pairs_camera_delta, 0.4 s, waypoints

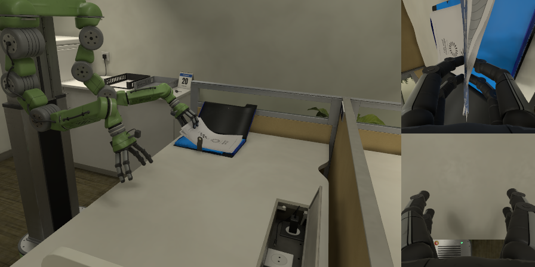R -239 134 1171, 41 90 16, -35 32 -88, 126, tips 18 -74 147, 18 74 147, -18 74 146, -18 -74 146. L -39 -39 1728, 64 77 2, -66 53 53, 2, tips 18 6 147, 18 -11 147, -18 -11 147, -18 7 147. Base. Camera 653, 3 -94 -35

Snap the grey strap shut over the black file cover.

R: position x=+0 y=+0 z=+0 thumb thumb_x=+0 thumb_y=+0 thumb_z=+0 middle middle_x=+0 middle_y=+0 middle_z=+0 ring ring_x=+0 ring_y=+0 ring_z=+0 | L: position x=-39 y=-26 z=+16 grip=+27 thumb thumb_x=+0 thumb_y=+16 thumb_z=+0 index index_x=+0 index_y=-11 index_z=-1 middle middle_x=+0 middle_y=-12 middle_z=+0 ring ring_x=+0 ring_y=+16 ring_z=+0 | base forward=+0 left=+0 turn_left=+0.0
